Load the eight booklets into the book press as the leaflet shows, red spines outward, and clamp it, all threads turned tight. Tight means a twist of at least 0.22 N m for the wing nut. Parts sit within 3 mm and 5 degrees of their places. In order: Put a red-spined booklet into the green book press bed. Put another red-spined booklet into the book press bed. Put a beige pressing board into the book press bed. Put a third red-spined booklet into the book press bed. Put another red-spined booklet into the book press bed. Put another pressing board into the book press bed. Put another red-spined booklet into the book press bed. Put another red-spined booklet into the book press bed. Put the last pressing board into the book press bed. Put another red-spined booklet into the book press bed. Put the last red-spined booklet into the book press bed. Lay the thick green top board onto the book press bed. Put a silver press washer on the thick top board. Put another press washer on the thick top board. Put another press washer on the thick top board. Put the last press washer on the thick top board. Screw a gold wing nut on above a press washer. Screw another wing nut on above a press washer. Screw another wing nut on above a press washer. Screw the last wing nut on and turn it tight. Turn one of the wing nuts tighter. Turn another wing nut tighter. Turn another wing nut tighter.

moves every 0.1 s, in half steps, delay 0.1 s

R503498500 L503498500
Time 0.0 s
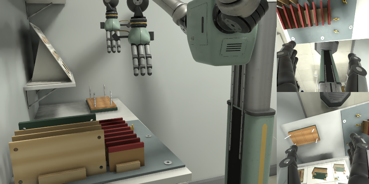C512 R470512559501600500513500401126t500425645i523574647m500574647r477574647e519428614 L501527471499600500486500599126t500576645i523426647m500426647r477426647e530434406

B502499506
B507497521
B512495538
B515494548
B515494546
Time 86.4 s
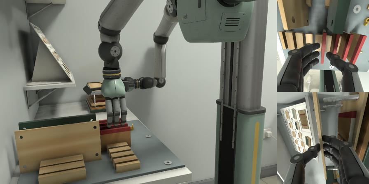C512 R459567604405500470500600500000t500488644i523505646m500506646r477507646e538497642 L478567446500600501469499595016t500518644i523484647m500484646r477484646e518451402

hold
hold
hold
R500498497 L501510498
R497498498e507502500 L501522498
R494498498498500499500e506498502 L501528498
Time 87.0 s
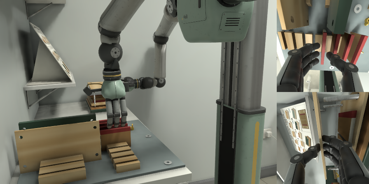C512 R459567604405500470500600500000t500488644i523505646m500506646r477507646e538497642 L478569446500600501469499595016t500518644i523484647m500484646r477484646e518451402

R494500498498498496500e503496502 L501528498
Re503496502 L503522500
R498498499498500499500t500523488i500486494 L503512500
hold
R501496498
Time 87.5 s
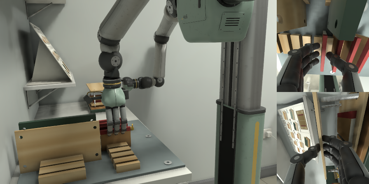C512 R457568604405502469503600498000t500488644i523506646m500506646r477507646e539497642 L478575446500600501469500595016t500518644i523484647m500484646r477484646e517456403

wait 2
R502498497 L503500500
R502500497e510506500
Re514506500
R504502498
R504504498
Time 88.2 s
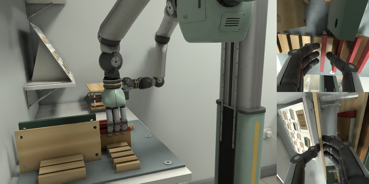C512 R457568603405502469503600498000t500488644i523505646m500506646r477506646e541497642 L478575446500600501469500595016t500518644i523484647m500484646r477484646e517456403

R504508498e511512495
R501510498e516514494
R503510500e516514494
R503506500
hold
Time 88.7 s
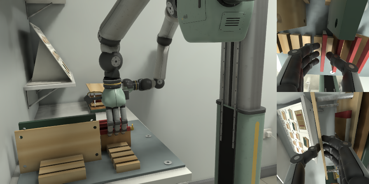C512 R457570603405502469502600498000t500488644i523504646m500506646r477507646e544500641 L478575446500600501469499595016t500518644i523484647m500484646r477484646e517456403

R501498498500502500500
hold
hold
R501500498 Li500502500m500501501
R501504498501500498500 Lt500496501i500505500m500504501r500504501
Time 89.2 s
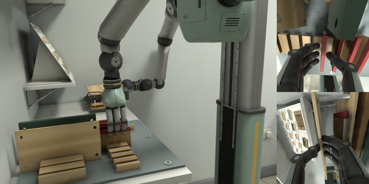C512 R457571603405502470503600498000t500488644i523505646m500506646r477507646e544501641 L478575446500600501469499595016t500518644i523484647m500484646r477484646e517456403

R501510498501500496500e507502500 Li500505500m500505500
R501516498500500493500e510502500 Lt500496500i500506499m500506499r500504500
R501522498501500491500e506502499 Lt500494500i500506500m500507500r500506500
R501520498501500491500 Lt500494500i500505500m500506500r500506500
R501514498502500494500 Lt500499500i500499500m500501500
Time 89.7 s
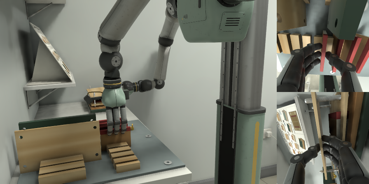C512 R458576603405508470508600499000t500488644i523505646m500506646r477507646e546501641 L478575446500600501469499595007t500514645i523490647m500489647r477488647e517456403

R501508498501500496500 Lt500494497i500503498m500504498r500503498
Lt500484492i500509496m500509496r500507496
Lt500475486i500514494m500513494r500511494
Lt500474485i500515494m500514493r500513494
hold
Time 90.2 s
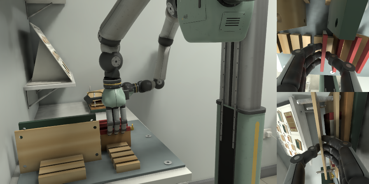C512 R458578603405511470512599500000t500488644i523505646m500506646r477507646e545501641 L478575446500600501469500595004t500512645i523491646m500491647r477491646e517456403

Rt500518491i500490495m500492497r500490496 Lt500475486m500514494
R501500498t500506498i500496499m500497499r500496499 L501494498
R503502500t500499500i500501500m500501500r500501500 L501490498
R506502499 L503484500
R509500501t500500499i500501500m500502500r500502500 L503476500
R513500502t500500499i500502500m500502500 L501468498
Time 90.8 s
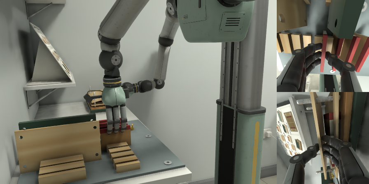C512 R458578603405511470512599500003t500485645i523505646m500506646r477507646e545501641 L478573446500600500469500595003t500512645i523491647m500491647r477491646e517455403

R518500503t500498499i500504500m500504500r500504500 L503460500
R519498504t500494500i500510500m500511500r500510500 L507454500
R523494506t500490500i500515500m500513500r500512500 L510450500
R528486505t500488500i500515500m500514500r500513500 L516448502e508462499
R532474503t500488500i500514500m500513500r500512500 L519444504
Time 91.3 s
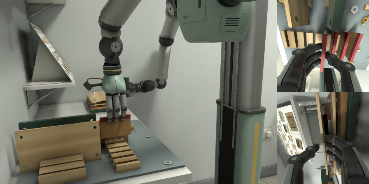C512 R462578605405511470512599500017t500481645i523514647m500515646r477516646e547500642 L479563446500600501469499595003t500512645i523491647m500491647r477491646e519448400

R537448489t500487500i500512500m500512500r500513500e508458520 L519446511502500501500
R541424470t500487500i500512500m500512500r500512500e513442526 L518452520506500502500
R539420452500494503500t500487500i500512500m500512500r500512500e507440525 L512462528510500502500
R532424437499484504500t500487500i500512500m500512500r500511500e487446518 L506472536517500504500
R521436417499472504500t500487500i500512500m500512500r500512500 L495480548523500506500
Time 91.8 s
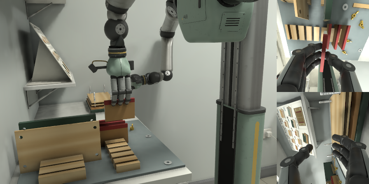C512 R471564600406512469512599500052t500463645i523533647m500533646r477534646e548488647 L483550451498600505469495595003t500512645i523491647m500491647r477491646e523440398

R510454402499460504500t500487500i500512500m500512500r500512500 L493488556524500507500
R502462389498450506500t500487500i500512500m500512500r500512500 L489492561526500508500
R498470384497446508500t500487500i500512500m500512500r500512500 L490492559526500508500
R499470377497444508500t500487500i500512500m500512500r500512500 L492490560528500510500
R499470377498444506500t500488500i500512500m500512500r500512500 L495490560529500508500
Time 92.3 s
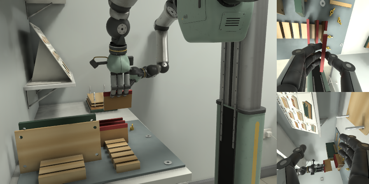C512 R474551572423507437507600502088t500446645i523551647m500551646r477551647e539479649 L480546467491596526470473591003t500512645i523491647m500491647r477491646e526444394

R496472387497446500500t500489500i500512500m500512500r500512500 L494490557529500508500
R495474396499450492500t500489500i500511499m500510500r500511499 L491490557528500510500
R494478411502456477500t500488499i500508500m500512500r500508500 L490492559528500510500
R495482428506464463500t500488497i500511498m500512498r500511498 L492492560526500508500e497534500
R496486446514474449500t500488495i500512496m500512496r500512496 L493492556526500508500e498530499
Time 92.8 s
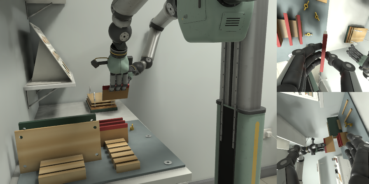C512 R474544542460507409512599502122t500429645i523568647m500569647r477568646e532478647 L477544484484585550474448581003t500512645i523491647m500491647r477491646e527453391

R495488458521482439500t500489495i500511496m500509496r500511496 L495492553524500507500
R495490462526488435500 L497492542520500507500
R495488462529494435500t500496498i500504498 L497494532515500506500
R495488462530498436500 L498496520512498504500
R495488462533502435500 L501498513508500503500
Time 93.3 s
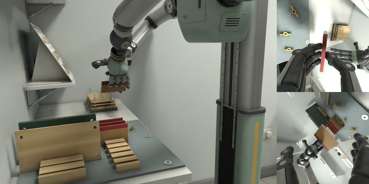C512 R472542529487538408560576523126t500416640i523581643m500582642r477581643e525473646 L474542498479573565478432570003t500512644i523491647m500491647r477491646e526460391

R496490461536504438500
R498490462539506442500
R498490462540508443500
R499490463541510448500e393536405 Lt500476487i500515493m500515493
R500492468534508463500e412506424
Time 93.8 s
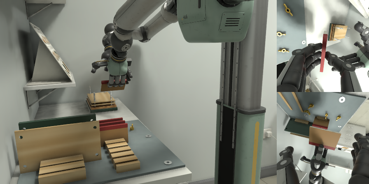C512 R471540520512566426591522535126t500416640i523582642m500582642r477582642e509494631 L474542500478571567479429568003t500512644i523491647m500491647r477491646e526462391

R502496480522506479500e443490453
R505498493512502489500e471492475
Re488498489
R504498501500500500500
hold
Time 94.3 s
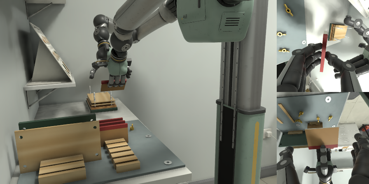C512 R471539516523575438594498533126t500416640i523582642m500582642r477582642e496493620 L474542499478571567479429567003t500512645i523491647m500491647r477491646e526462391

hold
L501498498
R502500497
hold
R503500500
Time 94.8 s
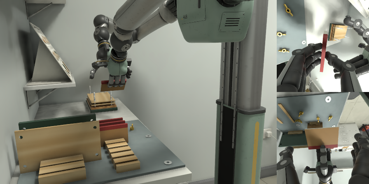C512 R471539515523575438595498533126t500416640i523582642m500582642r477582642e496493620 L474542499478571567479429567003t500512645i523491647m500491647r477491646e526462391

R503500500
L501498498
hold
R505502496t500506503i500496502m500495502r500495502
R507508490499502502500t500509505i500493504m500492504r500492504e498498499 L503498500
R510518482t500512505i500490505m500489504r500489504e498498499
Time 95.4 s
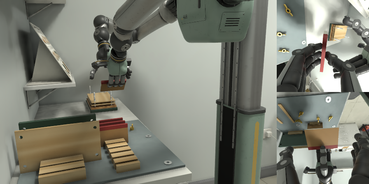C512 R471540515523575438595498533126t500417640i523582642m500581643r477581643e496494619 L473542499478571567479429568003t500512645i523491647m500491647r477491646e526462391

R513530475499504502500t500510503i500489503m500490503r500490503e497506493
R512532472499504502500t500508501i500489501m500491501r500490501
R509524480499504502500t500504500i500490500m500491500r500490500
R506514487i500491500m500490500r500490500
Rt500503500i500490500m500489500r500490500
